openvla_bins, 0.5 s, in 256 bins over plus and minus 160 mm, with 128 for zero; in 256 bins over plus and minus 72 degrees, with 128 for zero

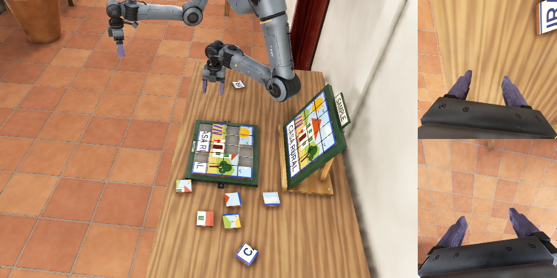R -444 -454 1757, -3 71 71, 24 69 -68, 94. L 20 -221 1604, -3 72 70, 98 15 -10, 67. Base. Camera 1873, 3 -71 -71

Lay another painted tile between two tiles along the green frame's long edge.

128 128 128 128 128 128 255 201 80 180 126 183 182 182 128 128 128
